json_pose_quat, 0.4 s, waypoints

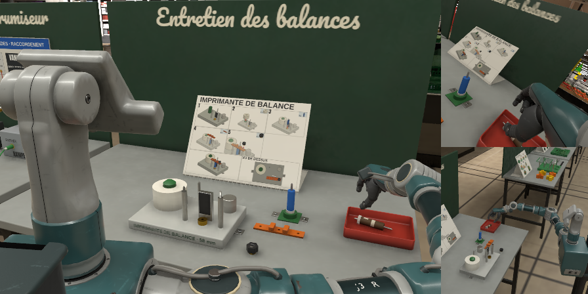R 639 -481 110, 41 23 -88, 90 2 43, 25, tips 15 19 124, 15 74 125, 6 43 74, -10 40 66, -21 39 60. Base. Camera -319 -221 572, 94 11 -33, 11 -99 0
{"arm": {"position": [0.639, -0.481, 0.110], "rotation": [0.074, 0.659, 0.712, 0.232], "gripper": 0.025, "thumb": [0.015, 0.019, 0.124], "index": [0.015, 0.074, 0.125], "middle": [0.006, 0.043, 0.074], "ring": [-0.010, 0.040, 0.066], "little": [-0.021, 0.039, 0.060]}, "base": [0.000, 0.000, 0.000]}

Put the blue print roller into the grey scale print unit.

{"arm": {"position": [0.629, -0.418, 0.116], "rotation": [0.180, 0.518, 0.823, 0.152], "middle": [0.006, 0.044, 0.075]}}
